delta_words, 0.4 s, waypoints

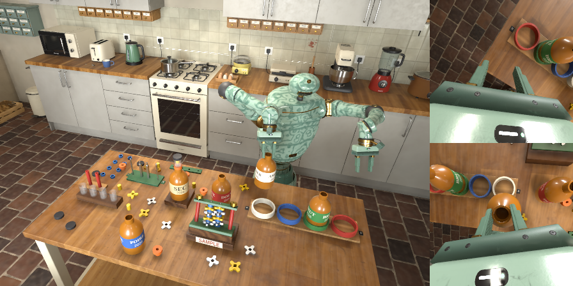R 278 817 1154, 0 91 -40, -100 -1 -4, 37. L 742 860 1112, 4 92 -39, -100 0 -9, 54. Base. Camera 1106, 1 54 84, 100 -2 0

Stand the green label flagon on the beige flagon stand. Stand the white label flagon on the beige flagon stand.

R right 13 down 34 near 12 tipaway 1 cw 5 close 36 L away 1 tipaway 0 B500500500
